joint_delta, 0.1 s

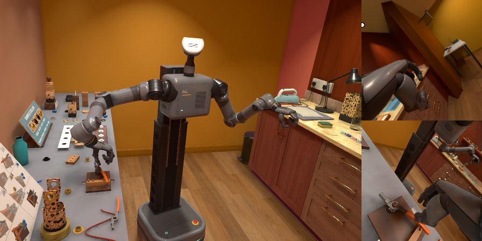R joints -46 60 42 103 109 -106 -113, 189 -552 111, 1 4 -100, -12 99 3, 26, tips 17 25 124, 25 68 125, 6 68 125, -13 40 66. L joints -7 33 15 137 16 -62 24, 529 401 309, 56 10 -82, -81 -14 -57, 14, tips 17 -25 108, 26 -67 109, 6 -43 75, -13 -40 66. Torso joints 685. Base. Camera 1395 -880 809, -79 50 -34, 51 86 9

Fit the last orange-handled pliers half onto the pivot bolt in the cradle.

R497497503501500499497499t500500500i500500500m500500500r500500500 L496499503506501499500501t500500500i500499500m500500500r500500499 B495500492
